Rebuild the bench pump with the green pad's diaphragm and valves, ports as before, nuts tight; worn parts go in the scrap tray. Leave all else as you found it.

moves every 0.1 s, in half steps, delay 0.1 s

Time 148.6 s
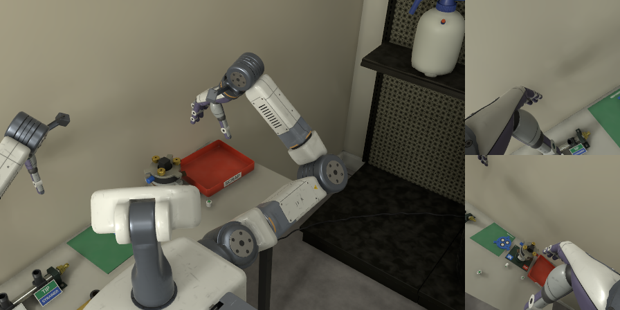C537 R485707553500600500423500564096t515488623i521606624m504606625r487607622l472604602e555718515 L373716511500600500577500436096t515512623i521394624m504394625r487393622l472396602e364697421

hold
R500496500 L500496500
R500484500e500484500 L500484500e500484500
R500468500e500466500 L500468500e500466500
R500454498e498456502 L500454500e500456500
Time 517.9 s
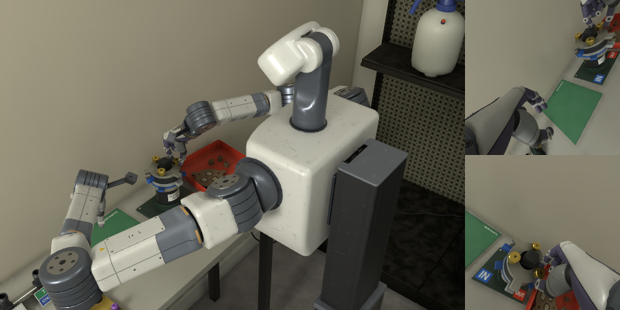C537 R456761588500600500425500566007t514530624i518562626m506543571r490540563l479539557e546723615 L408759523500600500543500410038t515480624i524427625m506427625r490460566l478461559e425701419

R500500500500520500500m500500497l501501498
R500500500500532500500t506532487m500500497r500500497l500500498
R500500500500536500500e469504485
R500500500500538500500m500500497r500501497l500500498
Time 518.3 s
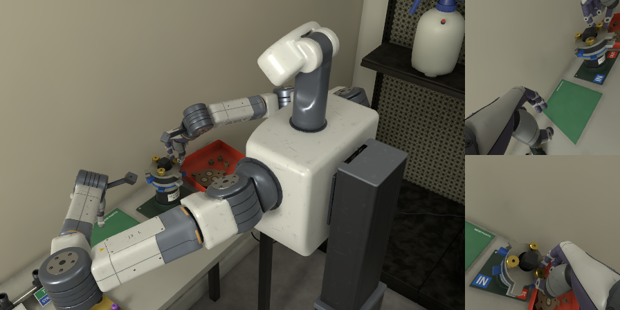C537 R456761588500600500438500578007t514530624i516562625m506543567r490540560l479540554e543725613 L408759523500600500543500410038t515480624i524427625m506427625r490460566l478461559e425701419

R500500500500538500500
R500500500500540500500t505532486m500500497r500501498l500501498
R499500498500540500500
R500500500502540499500
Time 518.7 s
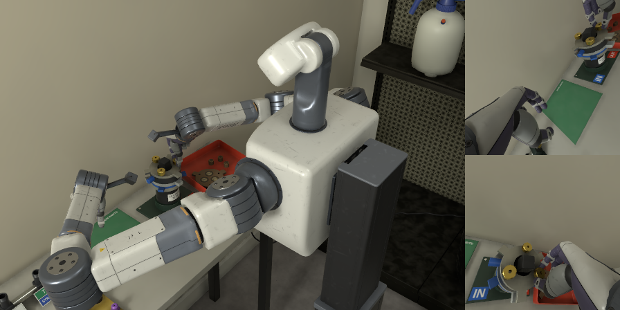C537 R456761588499600500463500593008t515530624i516562625m507543564r490541558l479540552e536727609 L408759523500600500543500410038t515480624i524427625m506427625r490460566l478461559e425701419

R500500500500538500500m500501499r500501499l500501499e467494483
R499500498499538498500e464456501
R499500498499538498500e459428511
R500500500500540500500e460424508
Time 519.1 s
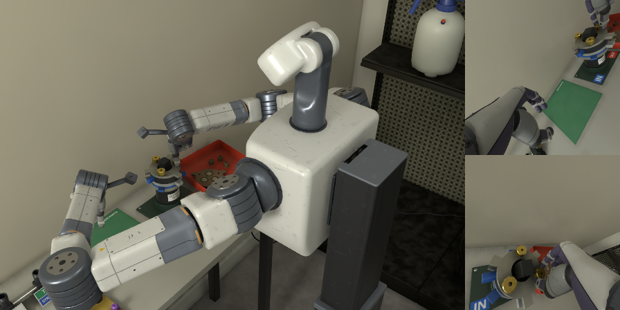C537 R456761588500600500491500600008t514531624i516563625m507544563r490542556l478541551e529724606 L408759523500600500543500410038t515480624i524427625m506427625r490460566l478461559e425701419

R500498500500540500500e463432503
R500498500500538500500t508532487m500501500r499501499e468446496
R500498500500534500500e472458492
R500498500500526500500e481472493
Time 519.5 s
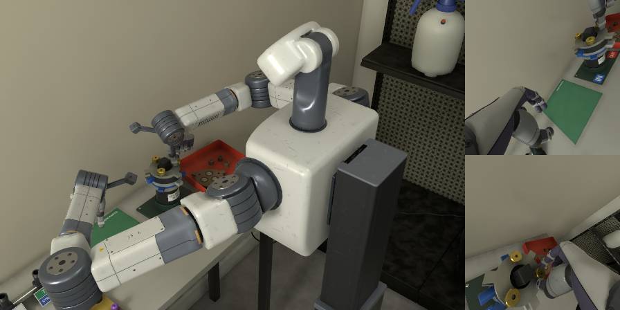C537 R456761588500600500519500598008t513531624i517562625m507545563r490543556l478541551e522710607 L408759523500600500543500410038t515480624i524427625m506427625r490460566l478461559e425701419

hold
hold
hold
Rt505517495i502484495e498492501
